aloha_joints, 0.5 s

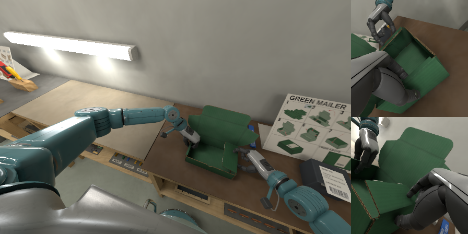R joints 3 50 -29 117 41 -16 12, 429 -163 77, 34 45 -83, 76 39 52, 28, tips 14 16 124, 15 75 125, 6 44 74. L joints 62 31 -80 86 94 -50 -53, 442 46 38, 1 -7 -100, 6 100 -7, 1, tips 15 -33 125, 17 -52 123, 7 -45 59. Torso joints 350. Base. Head 19 47. Camera 127 26 586, 65 22 -73, 32 -95 0
[1.089, 0.539, -1.403, 1.497, 1.638, -0.877, -0.922, 0.01, 0.015, -0.033, 0.125, 0.017, -0.052, 0.123, 0.007, -0.045, 0.059, 0.047, 0.875, -0.513, 2.043, 0.717, -0.276, 0.212, 0.29, 0.014, 0.016, 0.124, 0.015, 0.075, 0.125, 0.006, 0.044, 0.074, 0.350, 0.000, 0.000, 0.000, 0.330, 0.818]

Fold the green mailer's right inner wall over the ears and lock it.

[1.063, 0.525, -1.406, 1.460, 1.652, -0.870, -0.958, 0.00, 0.017, -0.054, 0.118, 0.018, -0.043, 0.119, 0.007, -0.045, 0.063, 0.701, 1.127, -1.289, 1.938, 1.084, 0.036, 0.060, 0.27, 0.015, 0.019, 0.124, 0.015, 0.076, 0.125, 0.006, 0.044, 0.074, 0.349, 0.000, 0.000, 0.000, 0.330, 0.818]
